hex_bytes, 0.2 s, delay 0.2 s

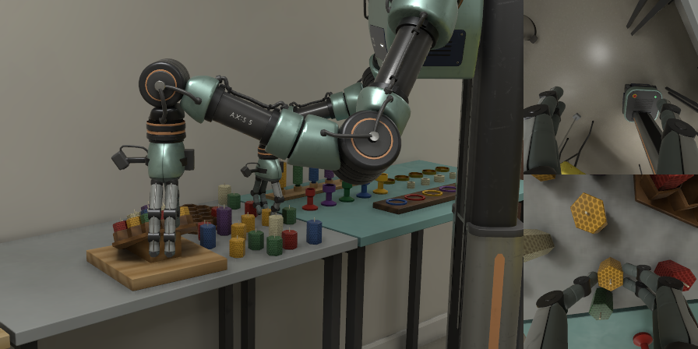R 21 567 2090, 0 100 0, -56 0 83, 32, tips 0 -25 145, 12 24 146, -12 24 146. L -144 360 1190, 0 100 0, 2 0 100, 126, tips 0 75 145, 12 -74 147, -12 -74 147. Base. Camera 608, 0 22 98, 100 -1 0

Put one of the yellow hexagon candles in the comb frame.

8B984E72F8037FE736E5C8008727C080079B7DA80079C7CF800800800800800800000800800800800800800800800800800800800
